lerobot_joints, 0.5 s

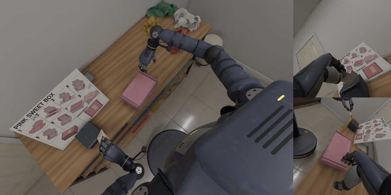R joints 61 34 -57 73 89 -86 -67, 576 -189 1003, 2 -15 -99, -12 98 -15, 70, tips 15 4 124, 21 89 125, 4 89 125, -13 90 122, -27 88 110. L joints 28 64 -104 130 -74 -105 115, 372 284 1007, 85 21 -49, -47 -12 -87, 0, tips 15 -43 123, 21 -53 125, 4 -52 125, -12 -49 121, -28 -50 110. Torso joints 808. Base. Camera 182 123 1749, 30 -20 -93, -63 -77 -4
{"right_j1.pos": 61.3, "right_j2.pos": 34.3, "right_j3.pos": -56.7, "right_j4.pos": 72.6, "right_j5.pos": 88.6, "right_j6.pos": -86.0, "right_j7.pos": -66.6, "right_grip.pos": 73, "right_thumb_x.pos": 14.8, "right_thumb_y.pos": 4.4, "right_thumb_z.pos": 124.4, "right_index_x.pos": 20.8, "right_index_y.pos": 88.9, "right_index_z.pos": 125.2, "right_middle_x.pos": 3.9, "right_middle_y.pos": 89.2, "right_middle_z.pos": 125.2, "right_ring_x.pos": -12.7, "right_ring_y.pos": 89.7, "right_ring_z.pos": 121.6, "right_little_x.pos": -26.6, "right_little_y.pos": 87.7, "right_little_z.pos": 109.6, "left_j1.pos": 28.0, "left_j2.pos": 64.4, "left_j3.pos": -103.9, "left_j4.pos": 129.7, "left_j5.pos": -74.4, "left_j6.pos": -104.8, "left_j7.pos": 115.0, "left_grip.pos": 0, "left_thumb_x.pos": 14.7, "left_thumb_y.pos": -42.7, "left_thumb_z.pos": 123.4, "left_index_x.pos": 20.6, "left_index_y.pos": -53.3, "left_index_z.pos": 124.9, "left_middle_x.pos": 4.3, "left_middle_y.pos": -52.2, "left_middle_z.pos": 124.8, "left_ring_x.pos": -11.9, "left_ring_y.pos": -49.4, "left_ring_z.pos": 120.8, "left_little_x.pos": -27.9, "left_little_y.pos": -50.2, "left_little_z.pos": 109.6, "t1.pos": 807.9, "forward.pos": 0.0, "left.pos": 0.0, "turn_left.pos": 0.0}

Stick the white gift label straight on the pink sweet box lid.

{"right_j1.pos": 61.3, "right_j2.pos": 34.3, "right_j3.pos": -56.7, "right_j4.pos": 72.5, "right_j5.pos": 88.6, "right_j6.pos": -86.0, "right_j7.pos": -66.7, "right_grip.pos": 72, "right_thumb_x.pos": 14.8, "right_thumb_y.pos": 4.4, "right_thumb_z.pos": 124.4, "right_index_x.pos": 20.8, "right_index_y.pos": 89.1, "right_index_z.pos": 125.2, "right_middle_x.pos": 4.0, "right_middle_y.pos": 89.4, "right_middle_z.pos": 125.3, "right_ring_x.pos": -12.6, "right_ring_y.pos": 89.9, "right_ring_z.pos": 121.6, "right_little_x.pos": -27.5, "right_little_y.pos": 91.2, "right_little_z.pos": 108.2, "left_j1.pos": 16.8, "left_j2.pos": 41.9, "left_j3.pos": -84.0, "left_j4.pos": 124.5, "left_j5.pos": -78.9, "left_j6.pos": -99.0, "left_j7.pos": 94.0, "left_grip.pos": 0, "left_thumb_x.pos": 16.9, "left_thumb_y.pos": -50.6, "left_thumb_z.pos": 120.8, "left_index_x.pos": 20.9, "left_index_y.pos": -47.4, "left_index_z.pos": 122.3, "left_middle_x.pos": 4.4, "left_middle_y.pos": -51.2, "left_middle_z.pos": 124.8, "left_ring_x.pos": -11.9, "left_ring_y.pos": -50.3, "left_ring_z.pos": 120.8, "left_little_x.pos": -27.9, "left_little_y.pos": -50.9, "left_little_z.pos": 109.6, "t1.pos": 808.5, "forward.pos": 0.1, "left.pos": 0.0, "turn_left.pos": 0.0}
